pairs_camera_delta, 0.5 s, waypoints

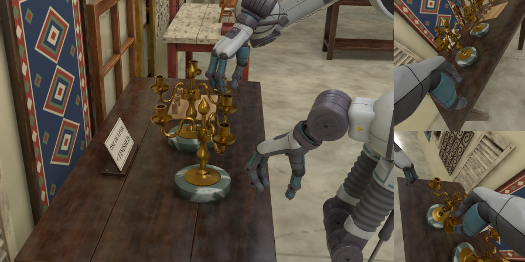R 87 -130 1360, -4 90 44, -79 24 -56, 23, tips 20 34 153, 29 80 155, 6 76 155. L 188 132 1140, 0 90 43, 81 25 -53, 50, tips 21 -23 153, 30 -93 154, 6 -93 154. Camera 741, 1 -90 -43

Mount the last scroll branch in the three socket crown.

R: position x=+22 y=-93 z=+4 rotation rx=+0.1 ry=+0.1 rz=-0.2 grip=+38 thumb thumb_x=+1 thumb_y=-19 thumb_z=+0 index index_x=+1 index_y=+20 index_z=+0 middle middle_x=+0 middle_y=+24 middle_z=+0 | L: position x=+0 y=+0 z=+0 grip=+1 thumb thumb_x=+0 thumb_y=+0 thumb_z=+0 index index_x=+0 index_y=+1 index_z=+0 middle middle_x=+0 middle_y=+0 middle_z=+1
